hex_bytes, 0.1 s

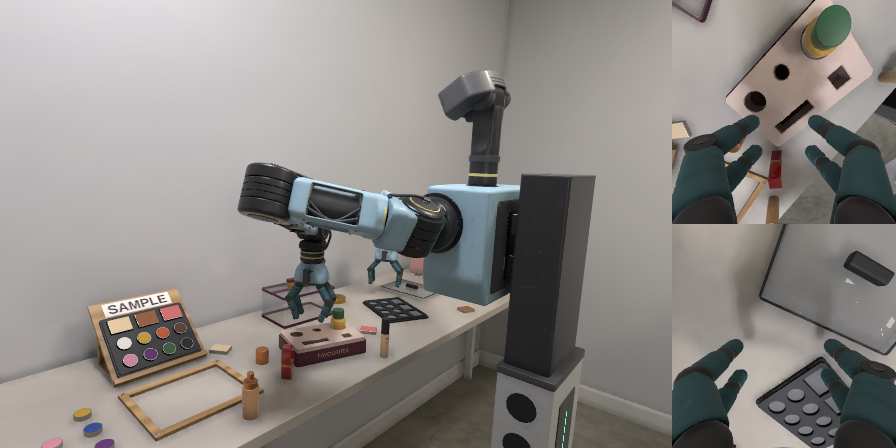R 197 440 1516, 0 100 0, 95 0 -31, 83, tips 19 -50 131, 19 50 131, -19 50 131, -19 -50 131. L -51 382 1008, 0 100 -1, 96 0 -27, 50, tips 19 33 131, 19 -33 131, -19 -32 131, -19 32 131. Base. Camera 497, 0 15 99, 100 -3 0

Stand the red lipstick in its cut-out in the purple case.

80080080080080080040C8008008008008008008008008008008008008008008008008008008E280080080080080080080080080080080080080F84687B
